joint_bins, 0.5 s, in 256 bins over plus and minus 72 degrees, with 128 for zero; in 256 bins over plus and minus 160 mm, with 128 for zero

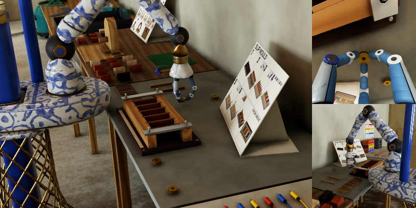R joints 2 37 -4 106 4 36 -58, 513 -35 910, 0 0 -100, 64 77 0, 23, tips 0 -20 146, 16 10 146, -17 10 145. Torso joints 594. Base. Camera 174 -1885 1638, 12 92 -37, 99 -15 -7

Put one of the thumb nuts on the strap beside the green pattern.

143 104 152 146 111 135 59 15 128 128 128 129 127 128 128 128 128 128 128 128 128
